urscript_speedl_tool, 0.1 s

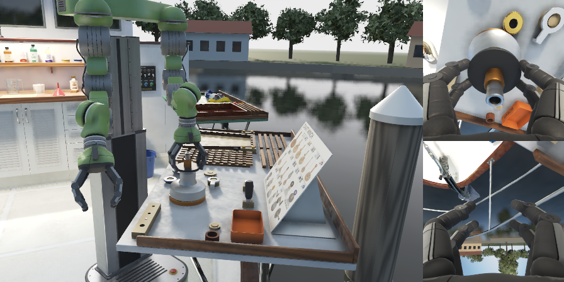R -281 398 772, 20 79 -58, 95 0 32, 54, tips 18 -35 146, 18 35 147, -18 35 147, -18 -35 147. L -78 422 1123, 0 100 0, 94 0 33, 74, tips 19 46 147, 18 -43 147, -18 -44 146, -18 46 147. Base. Camera 549, 1 28 96, 100 -2 0

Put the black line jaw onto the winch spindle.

speedl(in_tool([0.000, 0.000, 0.000, 0.00, 0.00, 0.00]), a=5) # right
rq_move(145) # right
set_thumb([0.000, 0.000, 0.000]) # right
set_index([0.000, 0.000, 0.000]) # right
set_middle([0.000, 0.000, 0.000]) # right
set_ring([0.000, 0.000, 0.000]) # right
speedl(in_tool([0.000, 0.000, 0.000, 0.00, 0.00, 0.00]), a=5) # left
rq_move(95) # left
set_thumb([0.001, 0.022, 0.000]) # left
set_index([0.000, -0.020, 0.001]) # left
set_middle([0.000, -0.016, 0.001]) # left
set_ring([0.000, 0.022, 0.000]) # left
set_base([0.000, 0.000, 0.00])
